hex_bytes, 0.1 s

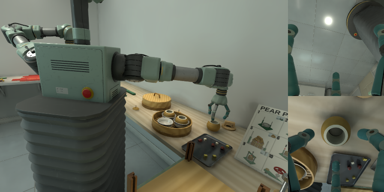R 496 382 836, 0 100 0, 29 0 -96, 90, tips 0 -53 146, 46 26 146, -46 26 146. L -496 139 991, 0 100 0, 99 0 -14, 142, tips 0 82 147, 71 -41 147, -71 -41 147. Base. Camera 490, 2 30 95, 100 -5 0

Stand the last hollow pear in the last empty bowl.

7FB80281F8008008005E6800800800800800800800800800800800800800800800000800800800800800800800800800800800800
